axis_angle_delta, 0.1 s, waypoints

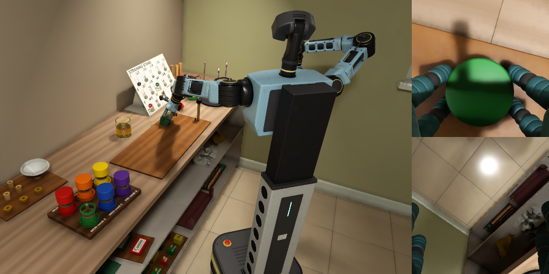R 394 -264 284, 0 0 -100, 0 100 0, 112, tips 19 -66 131, 19 66 131, -19 66 131, -19 -66 131. L 624 383 38, 17 37 -91, 90 -43 0, 50, tips 19 32 131, 19 -34 131, -19 -34 132, -19 33 132. Base. Camera -1014 711 927, 81 -29 -51, -30 -95 6

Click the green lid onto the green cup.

right position: 0.0 0.0 0.0
left position: -1.0 0.3 4.9; gripper: 2.9; thumb: 0.0 -2.6 -0.8; index: 0.0 3.8 -1.4; middle: 0.0 3.8 -1.4; ring: 0.0 -3.7 -1.4
base: 0.1 0.0 0.0
